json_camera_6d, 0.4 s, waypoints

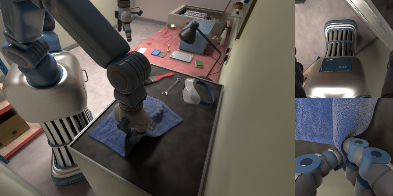R -44 106 462, -3 73 68, 90 31 -29, 0, tips 0 -12 115, 15 8 119, -17 8 119. L -114 -341 780, -5 73 68, 36 65 -67, 115, tips 0 72 116, 15 -71 117, -15 -71 117. Camera 510, 5 -73 -68
{"right": {"position": [-0.044, 0.106, 0.462], "rotation": [0.429, -0.603, 0.673, 0.903, 0.314, -0.295], "gripper": 0.000, "thumb": [0.000, -0.012, 0.115], "index": [0.015, 0.008, 0.119], "middle": [-0.017, 0.008, 0.119]}, "left": {"position": [-0.114, -0.341, 0.780], "rotation": [0.932, -0.210, 0.294, 0.358, 0.649, -0.671], "gripper": 0.115, "thumb": [0.000, 0.072, 0.116], "index": [0.015, -0.071, 0.117], "middle": [-0.015, -0.071, 0.117]}}

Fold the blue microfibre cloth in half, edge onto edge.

{"right": {"position": [-0.110, 0.090, 0.493], "rotation": [0.430, -0.598, 0.677, 0.902, 0.323, -0.287], "gripper": 0.000, "thumb": [0.000, -0.006, 0.111], "index": [0.015, 0.003, 0.116], "middle": [-0.015, 0.002, 0.117]}, "left": {"position": [-0.114, -0.340, 0.780], "rotation": [0.932, -0.211, 0.294, 0.358, 0.649, -0.671], "gripper": 0.115, "thumb": [0.000, 0.072, 0.116], "index": [0.015, -0.071, 0.117], "middle": [-0.015, -0.071, 0.117]}}
